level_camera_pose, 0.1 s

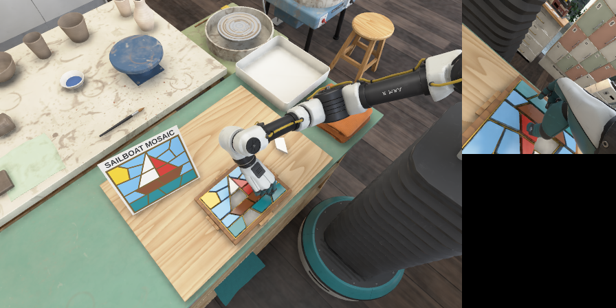R 89 857 355, 1 100 -3, 75 -3 -66, 37, tips 15 11 124, 15 82 125, 6 44 72, -10 40 62, -22 39 57. Base. Camera 924, -1 87 49, 100 1 0
R522714339501600497575497434037t500500500i500500500m500500500r500500500l500500500 B500500500

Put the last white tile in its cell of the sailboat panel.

R528714350498600491588497453036t500501500m500500502r500500501l500500502
